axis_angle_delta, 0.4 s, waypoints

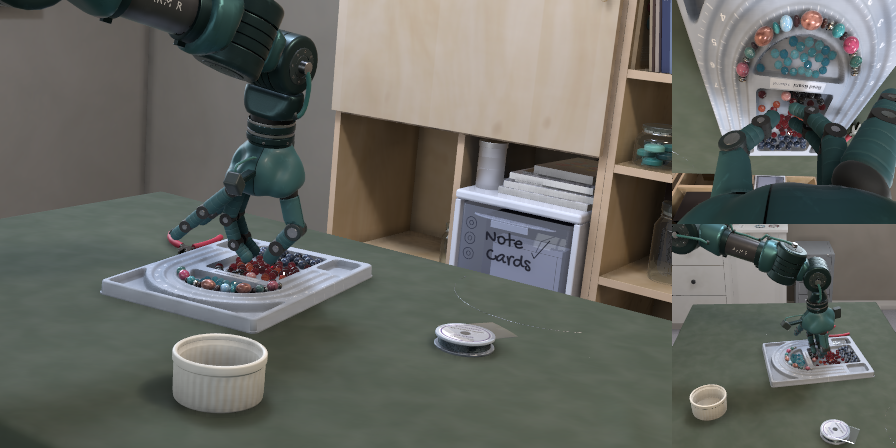R 800 -111 789, 9 11 -99, -33 94 8, 10, tips 0 -15 144, 35 103 129, 12 13 146, -12 13 147, -35 100 131. Camera -179 -965 1143, 78 58 -24, 61 -79 7

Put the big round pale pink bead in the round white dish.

position: -0.3 0.6 -0.4; rotation: -0.18 -0.08 0.98 24.4; gripper: 1.0; thumb: 0.0 0.0 0.0; index: 0.0 -0.1 0.0; middle: 0.0 0.0 0.0; ring: 0.0 0.0 0.0; little: 0.0 0.3 -0.3
